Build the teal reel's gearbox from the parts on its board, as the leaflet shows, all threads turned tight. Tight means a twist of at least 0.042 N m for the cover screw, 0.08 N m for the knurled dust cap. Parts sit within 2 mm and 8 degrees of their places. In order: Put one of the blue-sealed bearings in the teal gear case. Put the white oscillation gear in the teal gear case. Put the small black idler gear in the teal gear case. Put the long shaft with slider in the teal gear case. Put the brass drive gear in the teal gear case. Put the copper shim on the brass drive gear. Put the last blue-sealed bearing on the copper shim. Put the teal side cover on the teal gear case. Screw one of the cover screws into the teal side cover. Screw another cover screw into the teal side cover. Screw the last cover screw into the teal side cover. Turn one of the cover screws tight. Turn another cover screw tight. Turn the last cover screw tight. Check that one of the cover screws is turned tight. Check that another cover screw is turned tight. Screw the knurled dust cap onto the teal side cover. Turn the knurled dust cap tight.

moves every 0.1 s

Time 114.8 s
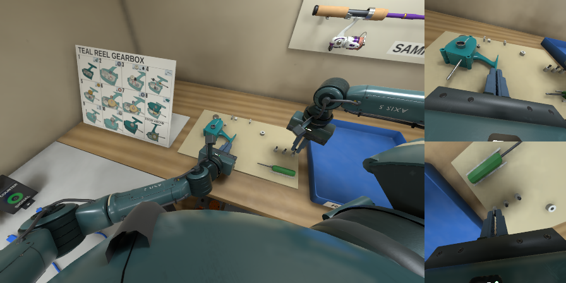C549 R574609338500600500422500563006e626539286 L517614348543534584589500455002e425590272 E480549

R488474503500493500500 L505499495
R475478506500485499500 L505500495
R461486511500477499500 L505500495
R450494514499471500500e474500545 L505500495e503501500
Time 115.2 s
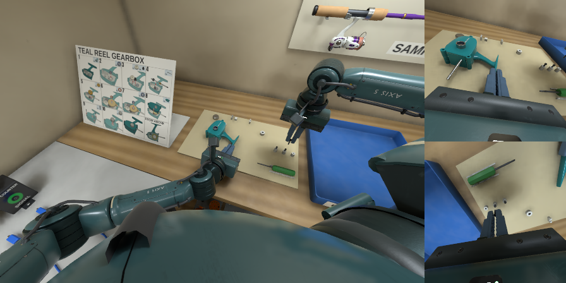C549 R566600340501600500413500550006e622540294 L519614346542534584589500455002e426591272 E480549

R444498516499467500500e467498549 L504499496e502502499
R442498517501465500500e462498548
R442499516501465500500
R442500516500466501500 L500500500
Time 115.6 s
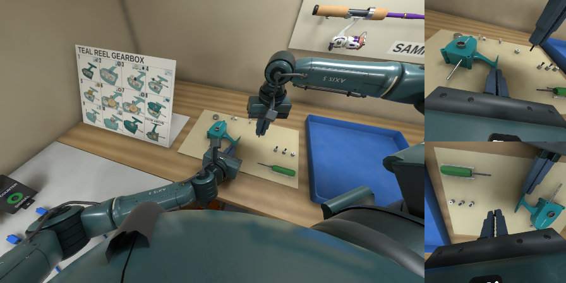C548 R536600349501600500400501496006e603540317 L517614346542534584589500455002e424593273 E480549

R442500516500466501500
R442499516500466500500
R442499516500465500500
R446501515501467500500
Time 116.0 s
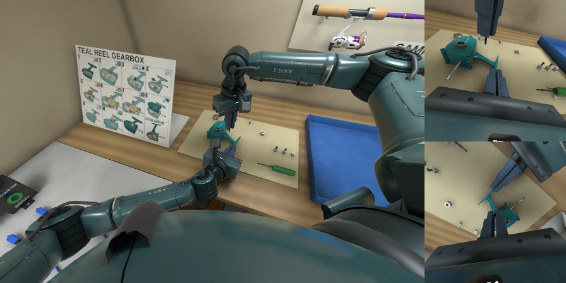C548 R511600356501600499415500447006e581541331 L517614347542534584589500455002e424593273 E480549

R453504513501472500500
R465506510501479500500
R479507506500487501500
R491505503500494501500
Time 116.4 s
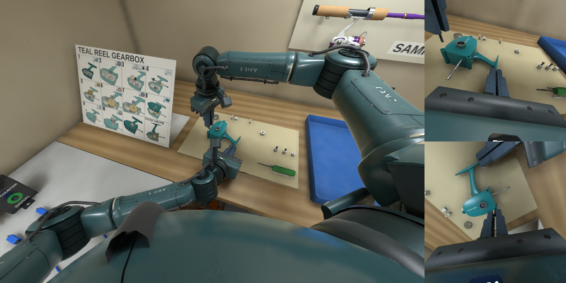C548 R495602360501600500437500423006e566542335 L517614346542534584589500455002e424593273 E480549

hold
hold
R500500500
hold
R501502500500499500500
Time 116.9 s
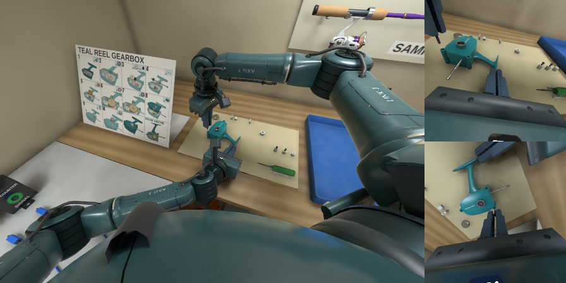C548 R494602361500600500438500422006e565543336 L517614347542534584589500455002e424593273 E480549

R501504500500495500500
R501505501500493500500
R501505501500493500500e500499500
R501506500e500499500
